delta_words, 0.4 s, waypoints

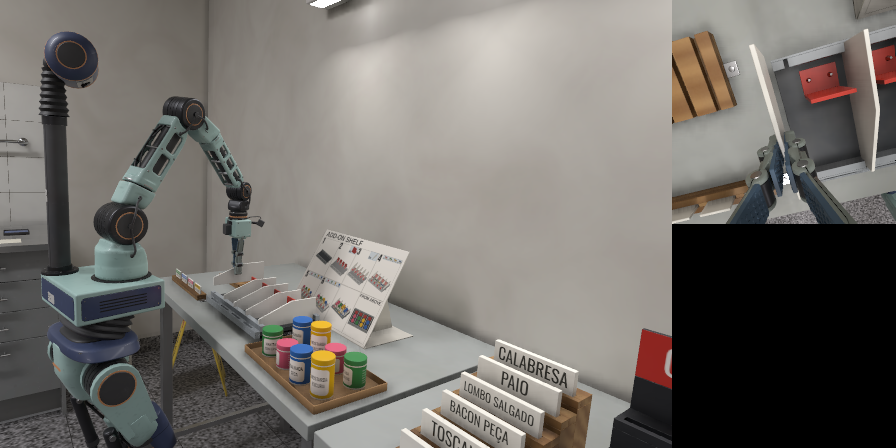R -334 409 1585, -1 100 1, 58 1 -81, 4. Base. Camera 1382, 1 14 99, 100 -5 0

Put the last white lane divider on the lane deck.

R right 8 down 4 near 28 tipnear 1 cw 1 close 4 B500500500
